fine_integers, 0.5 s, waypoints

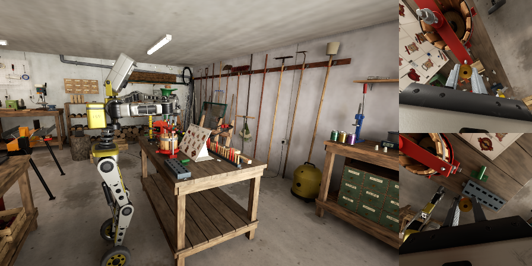R 477 -42 1090, 0 0 -100, 68 -73 0, 29. L 506 279 1071, 0 0 -100, -69 72 0, 27. Base. Camera -34 -1472 1346, 46 86 -21, 89 -46 3
47656,-4247,108969,29173,11554,-15,2871,50613,27865,107072,11744,-29126,-23,2698,0,0,0

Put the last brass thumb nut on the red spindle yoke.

49212,860,108542,20885,23346,26,0,50572,27929,107102,11746,-29129,-16,1700,-1,-4,-4
